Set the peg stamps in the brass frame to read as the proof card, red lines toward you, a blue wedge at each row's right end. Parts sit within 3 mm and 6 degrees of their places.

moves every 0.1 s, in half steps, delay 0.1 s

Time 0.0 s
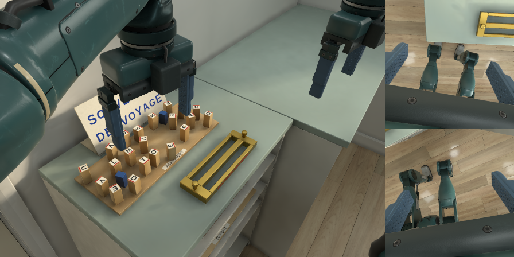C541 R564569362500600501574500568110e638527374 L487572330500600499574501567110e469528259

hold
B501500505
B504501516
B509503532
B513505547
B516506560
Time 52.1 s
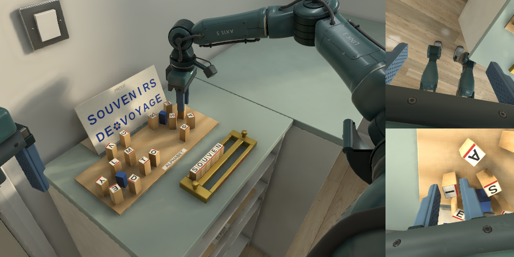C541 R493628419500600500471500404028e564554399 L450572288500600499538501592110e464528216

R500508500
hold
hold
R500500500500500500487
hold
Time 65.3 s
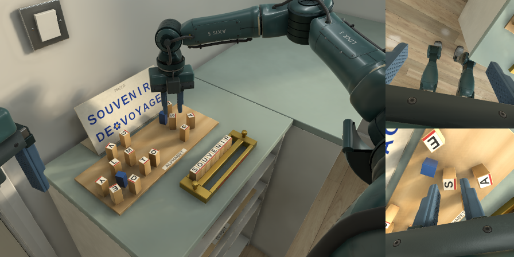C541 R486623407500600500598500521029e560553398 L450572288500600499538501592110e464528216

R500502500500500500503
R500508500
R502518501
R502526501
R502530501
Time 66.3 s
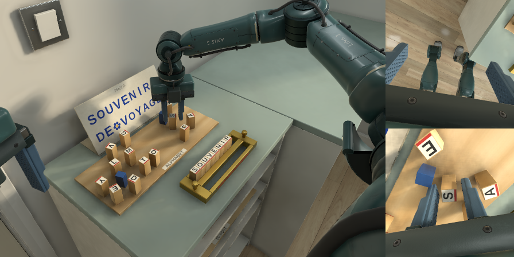C541 R487630407500600500598500521032e559554398 L450572288500600499538501592110e464528216

hold
R500500500501500503483
hold
R500500500500500500500
hold
hold
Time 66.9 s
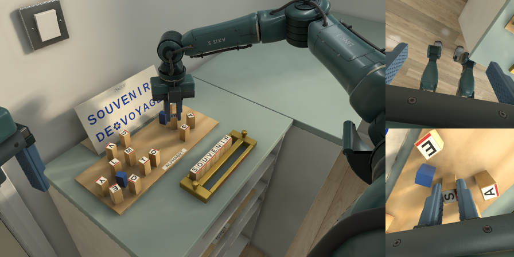C541 R487630407500600500598500521019e560554398 L450572288500600499538501592110e464528216

hold
R500488500500500500496
R500466500
R500446500500504500500
R501440498500512500500
R508450496500524500500
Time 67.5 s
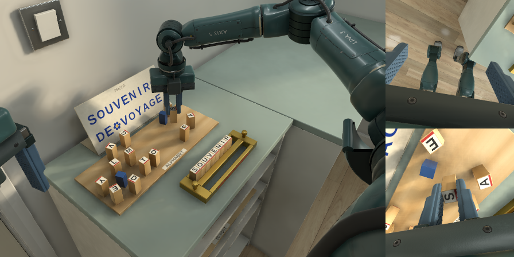C541 R487622407500600500598500518019e561552399 L450572288500600499538501592110e464528216

R524466492500538500500
R552482481498546499500
R580492470498548499500
R599498462501550498500e604512507
R609500460501550498500e609520500
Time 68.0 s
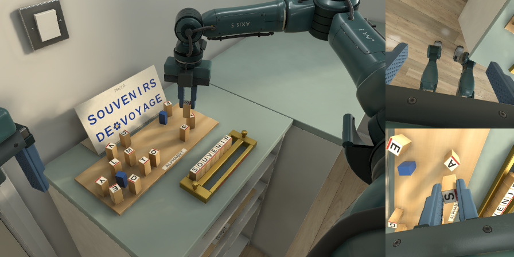C541 R499615402499600500598501481019e573551400 L450572288500600499538501592110e464528216

R605502460499550497500
R600506460499548497500
R585510468498540499500
R560516477498528499500
R532514488499516497500
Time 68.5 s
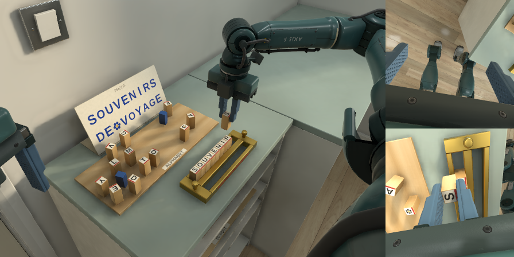C541 R525616393499600500582501443019e599560398 L450572288500600499538501592110e464528216

R512508496
hold
hold
hold
R502508501
R503516503
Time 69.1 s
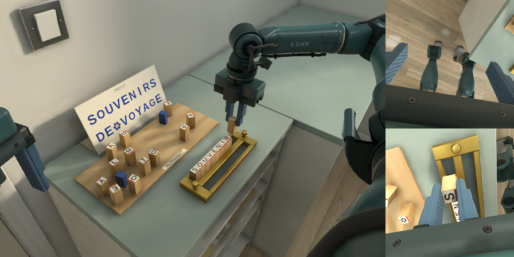C541 R528618392500600500580500440019e603562396 L450572288500600499538501592110e464528216

R503530503
R501542503
R500544500
R499538497
R498530495
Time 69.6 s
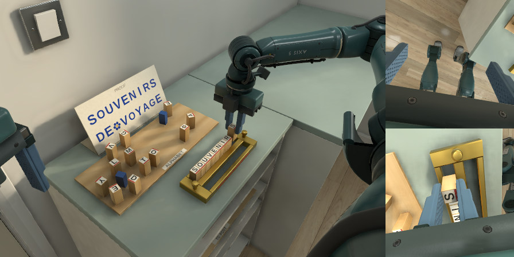C541 R528626392500600500580500440019e603562397 L450572288500600499538501592110e464528216

R495522496
R497516497
R500510500502500501500
hold
hold
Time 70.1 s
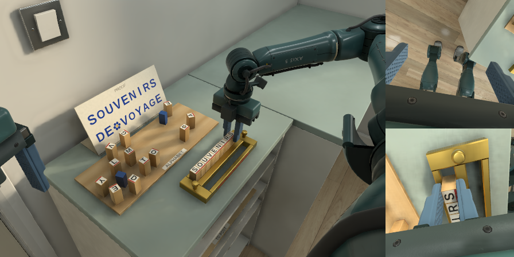C541 R527632392500600500580500440019e602562397 L450572288500600499538501592110e464528216

hold
R500502500500500500510
R500502500500500500509
hold
hold
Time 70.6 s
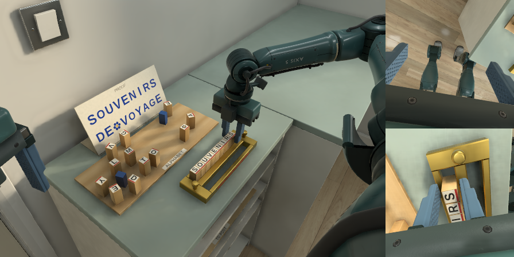C541 R527632392500600500580500440028e602562397 L450572288500600499538501592110e464528216

R500488500
R500466500
R492456504500498500500
R478464509500496500500
R452476520500492500500
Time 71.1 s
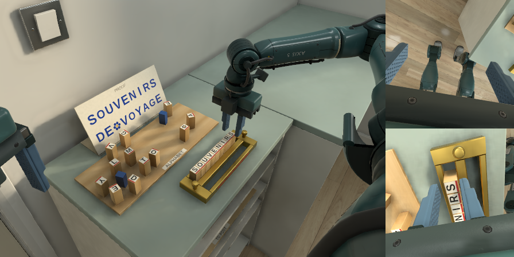C541 R526625392500600501580500441028e602562397 L450572288500600499538501592110e464528216

R426486532500488500500
R406494540500484500500
R403498543500484500500
R401500542500484500500
R404500541499484502500e403482496
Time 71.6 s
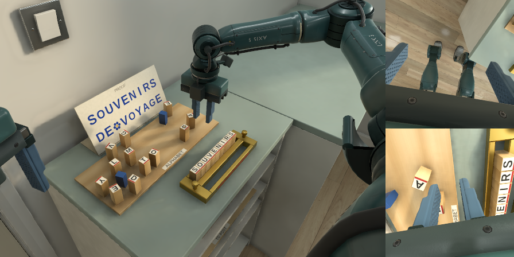C541 R505623401501600500587500451028e582555400 L450572288500600499538501592110e464528216

R404498541501482503500e402482489
R407498542502484501500
R421500535502486501500
R447502523501490503500
R471500515
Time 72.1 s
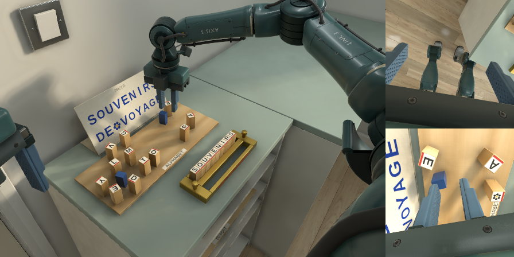C541 R481623410500600500593500464028e556553397 L450572288500600499538501592110e464528216

hold
R497500501500500500500
R500500500
hold
R500504500
R499512502500502500500
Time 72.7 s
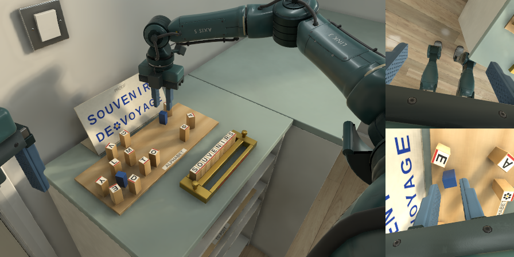C541 R479623411500600500594500465028e552553396 L450572288500600499538501592110e464528216

R499524502
R500534500500502500500
R502532501
R502524501
R500514500
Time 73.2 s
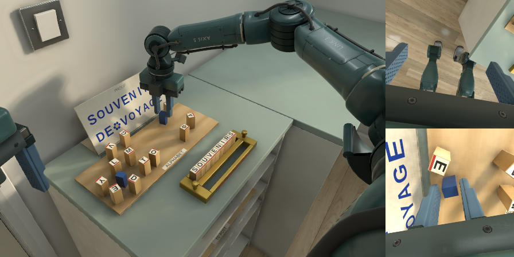C541 R479630412500600500593500464028e551556396 L450572288500600499538501592110e464528216

hold
hold
hold
R500500500500500500487
hold
hold
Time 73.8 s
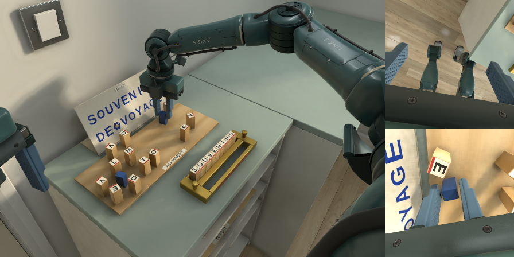C541 R479631412500600500593500464022e551557396 L450572288500600499538501592110e464528216

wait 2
R500500500500500500496
R500488500
R500466500
R500446500500502500500
R500438500500504500500
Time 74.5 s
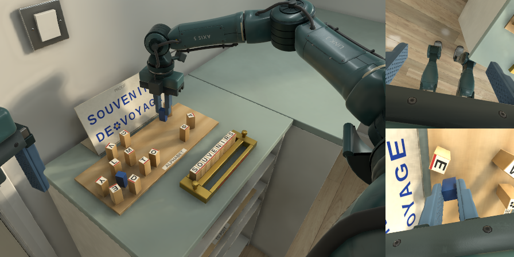C541 R479626412500600500593500463019e552555396 L450572288500600499538501592110e464528216

R508450496500506500500
R522466491500510500500
R549480482500512500500
R580490474499512497500e581492517
R599498469499512497500e601500516
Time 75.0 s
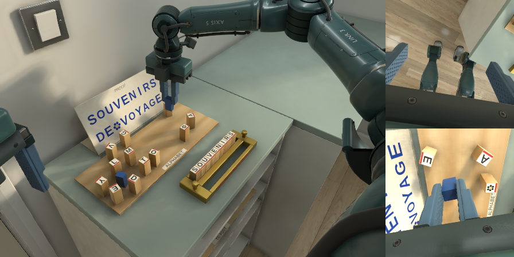C541 R486616409499600501590501456019e559551398 L450572288500600499538501592110e464528216

R607500465498514499500e611512511
R607500465498514499500e609522504
R605502464498512499500
R602504466500512500500
R599506469501512498500
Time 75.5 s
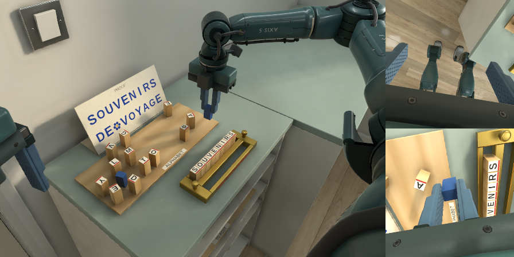C541 R514616401499600500584501446019e588555400 L450572288500600499538501592110e464528216

R583510473499510497500
R558514481499508497500
R532514488
R512508496
hold
